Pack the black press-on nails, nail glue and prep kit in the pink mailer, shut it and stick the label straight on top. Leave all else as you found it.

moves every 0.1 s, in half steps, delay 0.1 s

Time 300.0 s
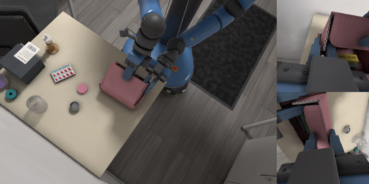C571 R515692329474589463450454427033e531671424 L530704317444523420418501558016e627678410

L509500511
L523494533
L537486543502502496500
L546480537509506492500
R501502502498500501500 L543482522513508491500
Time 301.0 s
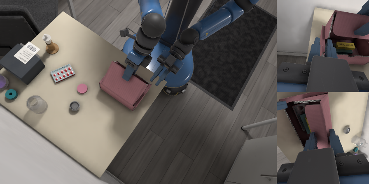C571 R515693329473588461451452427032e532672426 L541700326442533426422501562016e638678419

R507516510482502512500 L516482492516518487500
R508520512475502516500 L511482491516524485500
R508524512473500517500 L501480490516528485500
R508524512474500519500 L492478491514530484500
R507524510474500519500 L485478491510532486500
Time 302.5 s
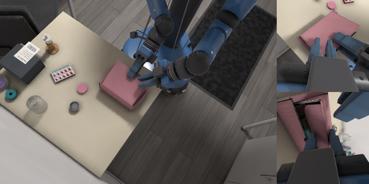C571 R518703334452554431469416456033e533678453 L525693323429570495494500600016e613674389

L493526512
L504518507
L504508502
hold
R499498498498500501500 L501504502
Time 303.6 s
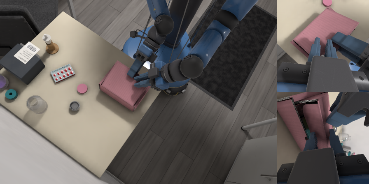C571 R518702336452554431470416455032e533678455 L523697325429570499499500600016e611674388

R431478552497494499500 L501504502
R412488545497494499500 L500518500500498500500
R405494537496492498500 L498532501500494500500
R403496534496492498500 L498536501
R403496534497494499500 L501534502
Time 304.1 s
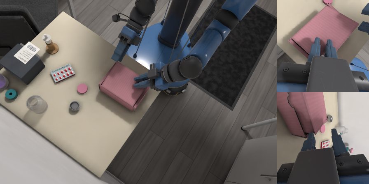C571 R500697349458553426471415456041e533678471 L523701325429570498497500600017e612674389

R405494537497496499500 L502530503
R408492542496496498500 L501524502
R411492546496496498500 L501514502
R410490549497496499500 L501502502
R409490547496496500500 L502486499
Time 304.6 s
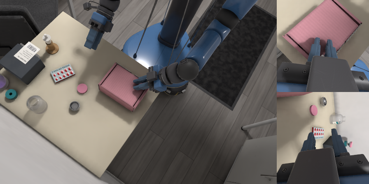C571 R474695360463551422472414457041e540677471 L523707326429570497496501600017e613675391

R408492545497494502500 L499466491
R407494541496492505500 L494460468
R407496536496492505500 L491468449
R404498531495490503500 L492476448
R401500528493488504500 L495484458
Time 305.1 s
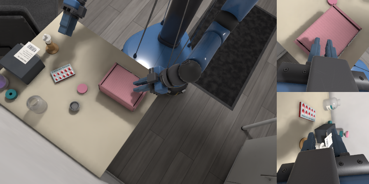C571 R448693372468547418476412459041e534678461 L522700320429570497496500600016e610673385

R402504525493488504500 L498492478
R405510519495488503500
R418522498492486498500
R435534477489484490500
R466536465492488488500
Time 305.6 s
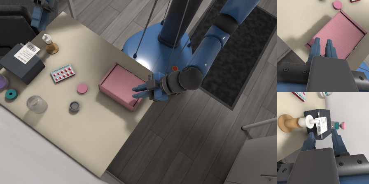C571 R422696376478539411483408464041e511676453 L522698314429570497496500600016e608671380

R493532467497494488500
R506518480499498491500
R505504492
L501498502
R501500502
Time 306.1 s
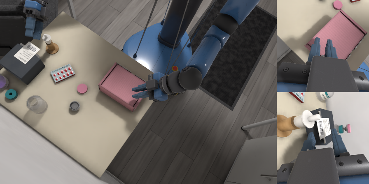C571 R417702370487537408477409467041e500672449 L522698314429570497496500600016e608671380

R501502497500500500490
R498508482
R494514466
R494516461500498500500
R498514463
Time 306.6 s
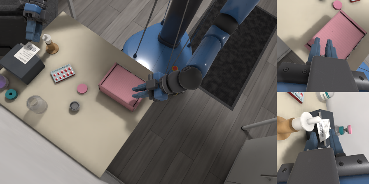C571 R417703367487537408477409467031e499671447 L521698314429570497496500600016e608671381

R499512477
hold
hold
hold
R501504494495496496469
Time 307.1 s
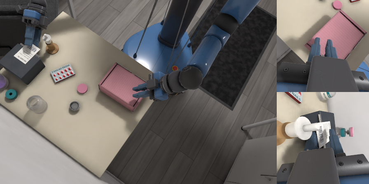C571 R416705362486539409479409464031e497670445 L522698314429570497496500600016e608671381

hold
hold
hold
hold
hold
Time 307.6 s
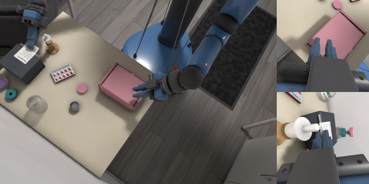C571 R416705361486539409479409464001e497670445 L522698314429570497496500600016e608671381

hold
hold
R502500499
R504490502
R506474506
R510456508
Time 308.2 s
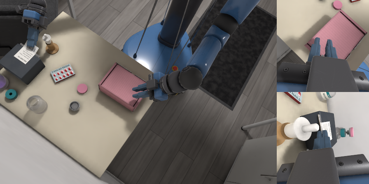C571 R416705361486539409478409465000e497670445 L521698314429570497496500600016e608671381

R512444507
R536446501
R563454490
R581472478
R592490469
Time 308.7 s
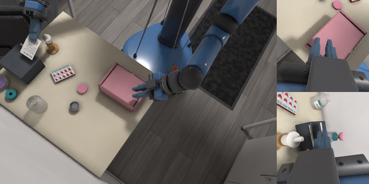C571 R424692362488538408478409466000e505673448 L521698314429570497496500600016e608671380

R594500465500498500500
R595502467
R596504469
R596504469
R595504467
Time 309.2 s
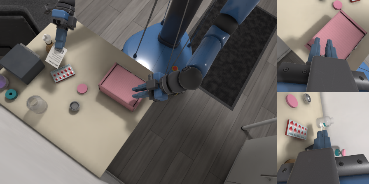C571 R450691353488538408478409465000e522678453 L521698314429570497496500600016e608671380

R595506467499498498500
R595506470
R595506470
R595506467
R595506467
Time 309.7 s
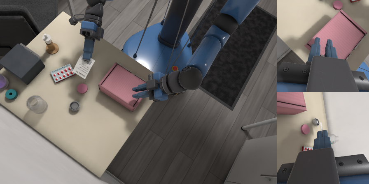C571 R477693344489538408477409465000e533678460 L521698314429570497496500600016e608671381

R596508469
R595506470498498501500
R594506468
R589508469
R572512475
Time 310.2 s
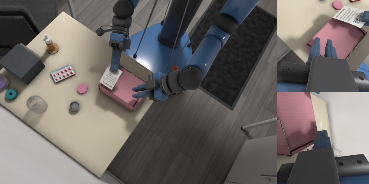C571 R504695335489537408478409466000e534678465 L521698314429570497496500600016e608671381

R550514485
R526508493
hold
hold
hold
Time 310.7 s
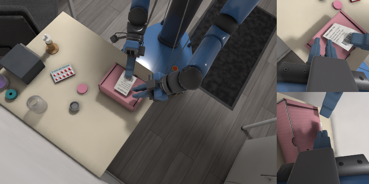C571 R516697331489537408478409466000e533678464 L522698314429570497496500600016e608671381

R498516501501502502500 L477506508500500500490
R497528502 L453512519
R498530504 L440516525
R502526506 L438518526500498500500
R504522507 L455524519
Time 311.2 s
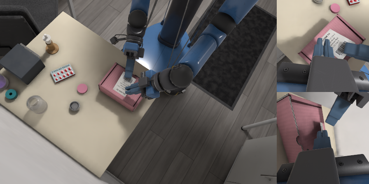C571 R515702331488537408479409466000e533678464 L513701317429571497496500600003e604670381

R504518507 L477530512
R505510504 L492526505500500500500
L499518503
hold
hold
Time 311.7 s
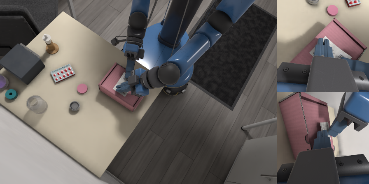C571 R516706332488537408478409466000e533678465 L506706320429570497496500600003e601669381

R500500500500500500516
hold
hold
hold
hold
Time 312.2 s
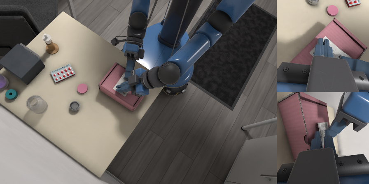C571 R516705332488536408479408467015e533678465 L506706320429570497496500600003e601669381

hold
R502506503503500498500
hold
R501502513
R503494531
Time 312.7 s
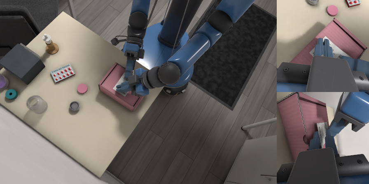C571 R516705332488537408479408466015e533678465 L506706320429570497496500600003e601669381

R494482554 L503502501
R479470571 L504492502
R468466580 L509488513
R463464583 L520490530
R465468575 L523502535
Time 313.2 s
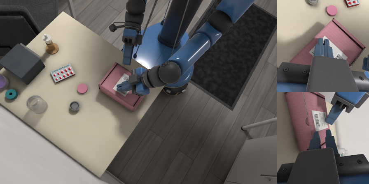C571 R512700348488538408478409465016e537676480 L507705321429571497496500600003e602670382

R473474558 L514514522
R482484535 L504518507
R491494513 L500512500
hold
hold
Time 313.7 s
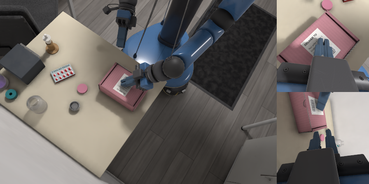C571 R506694361488538408478409465016e545673488 L510707327429570497496500600003e606672387

L500502500
L500490500
L507484510
L517488527
L521504532
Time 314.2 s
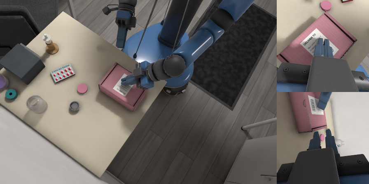C571 R506694361488538408478409465016e545673488 L511705328429571497496500600003e606673387

L513518520
L505520508
L501512502
hold
hold
hold
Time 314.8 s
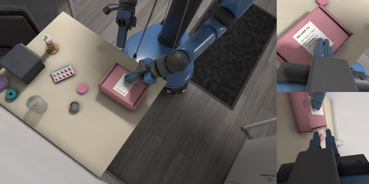C571 R506694361488538408478409465016e545673488 L514707332429570497496500600003e610674392

R488484508500500500540 L504482500501500497540
R478468514500500500540 L514454496501500497540
R473458517500500500540 L537436488500500500540
R471458518500500500540 L566438484500500500540
R475460516500500500540 L580440480500500500540
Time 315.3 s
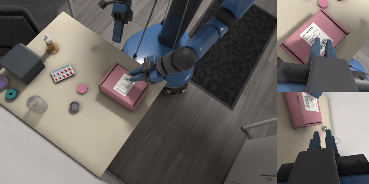C571 R501687364488538408478409465016e547673487 L520697330430571497495500600022e611675391

R480468513500500500540 L580444480500500500540
R487482506500500500540 L566456484500500500540
R496494500500500500540 L546470487502500499540
R498500501500500500540 L523484492502500499539
R500500500500500500540
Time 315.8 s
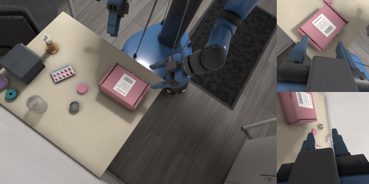C571 R498681366489538408478409465050e550673484 L537685326430571496495500600077e616675391

R500500500500502500536 L501500502
hold
R501500502
hold
hold
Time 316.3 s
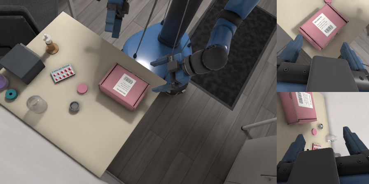C571 R498681367488538408478409465094e550673485 L538685326430571497495500600094e616675391

hold
hold
hold
R500500500
hold
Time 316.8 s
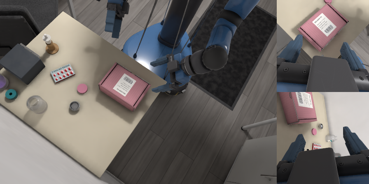C571 R497681367488538408478409465094e550673485 L538685326430571497495500600094e616675391

hold
hold
hold
hold
hold
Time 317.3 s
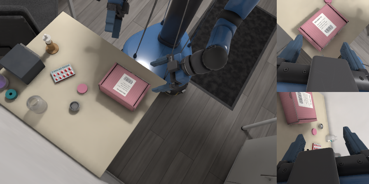C571 R497681367488538408478409465094e550673485 L538685326430571497495500600094e616675391

done
